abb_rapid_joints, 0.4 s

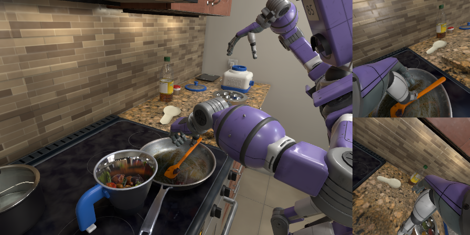R joints 153 43 -77 111 -88 105 -107, 439 -130 1257, 0 0 -100, 99 -10 0, 96, tips 15 -12 123, 21 106 124, 4 106 125, -13 107 122. L joints 73 87 -42 114 95 -48 19, 483 298 1014, 1 -35 -94, -98 19 -9, 18, tips 16 -32 123, 21 -64 125, 4 -65 125, -12 -67 122. Torso joints 414. Camera 240 857 1389, 42 -80 -43, -88 -48 4
T_ROB_R: MoveAbsJ [153.4,43.2,-77.2,111.5,-87.7,104.9,-107.1], vmax, fine, tool0;
T_ROB_R: g_MoveTo 96.0;
T_ROB_R: Set_thumb [15.0,-12.0,123.1];
T_ROB_R: Set_index [21.1,105.6,124.2];
T_ROB_R: Set_middle [4.0,106.3,125.3];
T_ROB_R: Set_ring [-12.5,106.7,121.6];
T_ROB_L: MoveAbsJ [72.8,86.6,-42.4,114.4,95.3,-48.2,19.2], vmax, fine, tool0;
T_ROB_L: g_MoveTo 18.1;
T_ROB_L: Set_thumb [15.7,-31.5,123.0];
T_ROB_L: Set_index [21.0,-63.9,124.7];
T_ROB_L: Set_middle [4.1,-65.4,125.5];
T_ROB_L: Set_ring [-12.4,-66.6,121.6];
Set_torso [414.4];

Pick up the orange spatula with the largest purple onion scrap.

T_ROB_R: MoveAbsJ [153.4,43.1,-77.3,111.4,-87.7,104.9,-107.1], vmax, fine, tool0;
T_ROB_L: MoveAbsJ [72.5,85.8,-42.6,114.0,94.6,-47.7,19.4], vmax, fine, tool0;
T_ROB_L: g_MoveTo 23.3;
T_ROB_L: Set_thumb [15.5,-27.4,123.8];
T_ROB_L: Set_index [21.0,-66.2,125.0];
T_ROB_L: Set_middle [4.1,-66.1,126.0];
T_ROB_L: Set_ring [-12.5,-66.5,121.7];
